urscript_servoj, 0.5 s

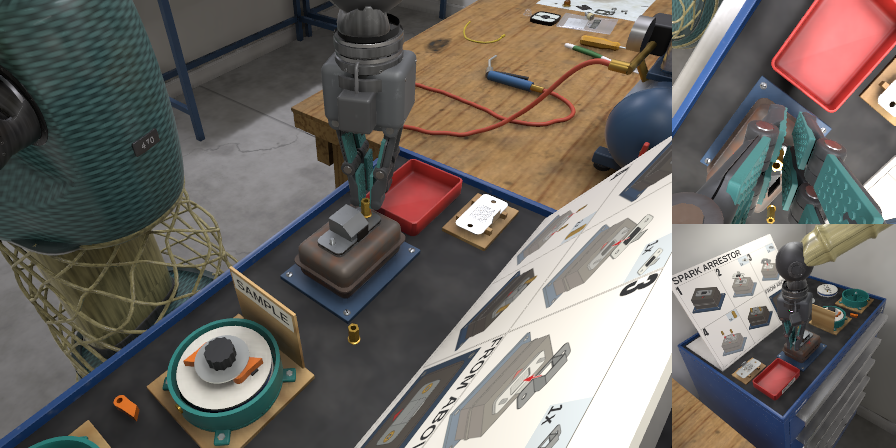R joints 156 10 23 102 -21 -60 111, 702 -106 91, 1 0 -100, 99 13 1, 9. Torso joints 483. Camera 893 -517 438, -38 64 -67, 88 46 -5
servoj([2.7261, 0.1771, 0.3980, 1.7793, -0.3602, -1.0497, 1.9327])
rq_move(234)
set_torso([0.483])

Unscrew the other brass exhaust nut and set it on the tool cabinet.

servoj([2.7499, 0.0479, 0.2643, 1.7469, -0.1672, -1.0226, 2.3767])
rq_move(200)
